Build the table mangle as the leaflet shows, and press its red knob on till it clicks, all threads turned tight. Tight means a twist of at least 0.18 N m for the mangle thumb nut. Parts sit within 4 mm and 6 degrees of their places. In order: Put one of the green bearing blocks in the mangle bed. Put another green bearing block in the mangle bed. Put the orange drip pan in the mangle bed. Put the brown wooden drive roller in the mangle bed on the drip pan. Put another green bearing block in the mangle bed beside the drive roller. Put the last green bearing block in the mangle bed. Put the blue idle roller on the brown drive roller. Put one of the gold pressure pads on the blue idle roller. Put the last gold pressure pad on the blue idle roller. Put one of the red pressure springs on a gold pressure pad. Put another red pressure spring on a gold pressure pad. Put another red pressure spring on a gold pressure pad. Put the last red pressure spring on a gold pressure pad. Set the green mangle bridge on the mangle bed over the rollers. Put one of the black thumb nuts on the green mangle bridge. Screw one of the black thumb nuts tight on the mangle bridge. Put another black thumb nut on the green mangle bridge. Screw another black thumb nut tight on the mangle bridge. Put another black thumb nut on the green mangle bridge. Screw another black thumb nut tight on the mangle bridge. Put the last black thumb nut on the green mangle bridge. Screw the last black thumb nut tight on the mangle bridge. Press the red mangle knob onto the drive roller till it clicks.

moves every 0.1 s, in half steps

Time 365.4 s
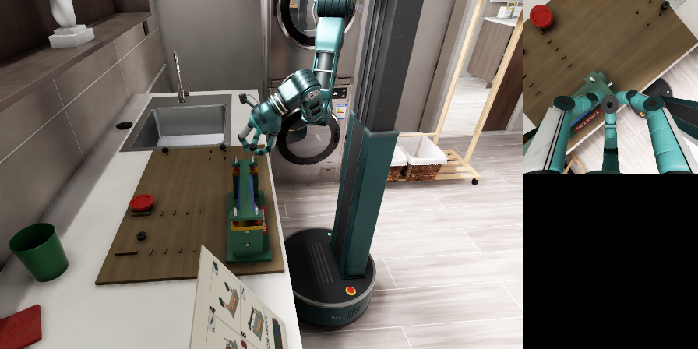C534 R491612462466591525588522543018t500480652i515509652m487508651e545603505

R500480500i492490495m502493498
Ri492490495m502493498
Ri492490495m502493497
Ri492490495m502492497
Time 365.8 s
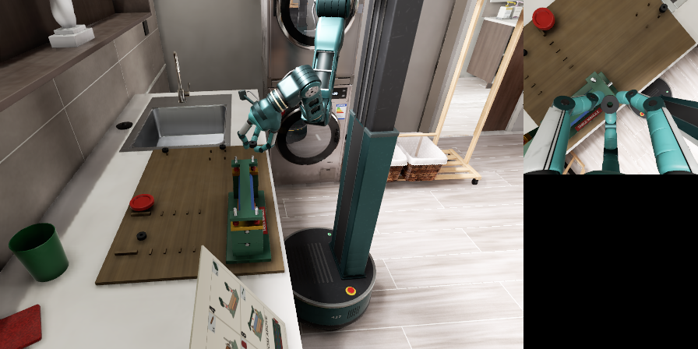C534 R491610462466591525588522543018t500481652i515509652m486508651e545603503

R500504500t501513494i492490495m502492497
R498516499t501513494i492490495m502493498
R497530498499500497500i492490495m502493498
R497534501498500496500t501512494i492490495m502493498
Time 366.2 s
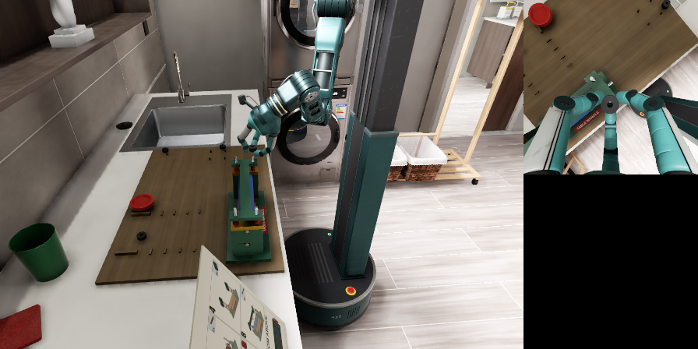C534 R491615461467591524588520543018t500481652i515509652m486508651e545603505

R499530502t501512494i492490495m502492498
R500520500i492490495m503492498
R500514500t501512495i492490495m503492498
R500512500t501512495i492490495m503492498
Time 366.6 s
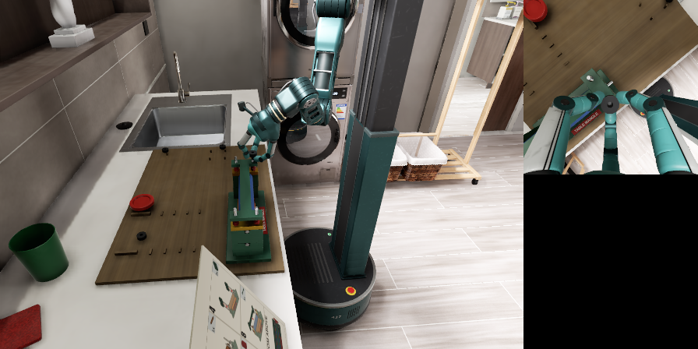C534 R491619461467591524588520543018t500481652i515509652m486508652e546604507

R500512500i492490495m503492497
R500516500t501512494i492490495m503492497
R500520500t501512494i492490495m503492497
R499518502t501512495i491490494m502493498
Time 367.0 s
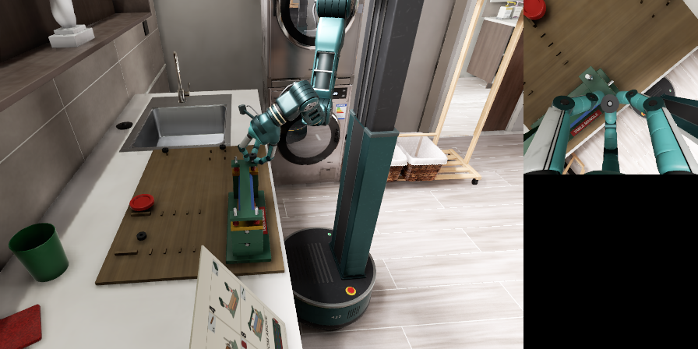C534 R491621461467591523588521543017t500480652i515509652m488507649e546605508

Rt501514494i489488493m502492499
Rt501515493i488487492m503492498
Rt501516492i487486491m503491498
R499510502t501516492i487486491m503492498
